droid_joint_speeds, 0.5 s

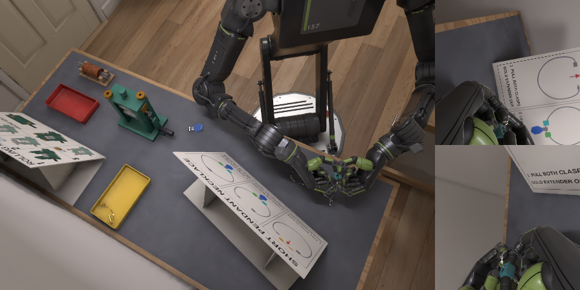R joints 17 32 -30 110 57 -40 99, 495 -37 963, 14 99 -1, 80 -12 -59, 6, tips 17 32 106, 19 61 108, 7 45 63, -10 43 56, -22 41 51. L joints 30 22 -39 99 64 -43 93, 504 -56 976, -5 -100 1, -79 5 61, 7, tips 18 -32 106, 18 -63 108, 6 -43 74, -10 -40 66, -22 -40 58. Torso joints 447. Base. Camera 778 -302 1871, -43 -7 -90, 10 99 -12

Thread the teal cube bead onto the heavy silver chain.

[0.00, 0.00, 0.00, 0.00, 0.00, 0.00, 0.00, 1.00, 0.000, 0.000, 0.000, 0.000, 0.000, 0.000, 0.000, 0.000, 0.000, 0.000, 0.000, 0.000, 0.000, 0.000, 0.000, -0.02, 0.07, 0.03, 0.02, 0.08, 0.01, -0.06, 0.93, 0.000, 0.000, 0.000, 0.000, 0.000, 0.000, 0.000, 0.000, 0.000, 0.000, 0.000, 0.000, 0.002, 0.002, 0.002, 0.000, 0.000, 0.000, 0.000]
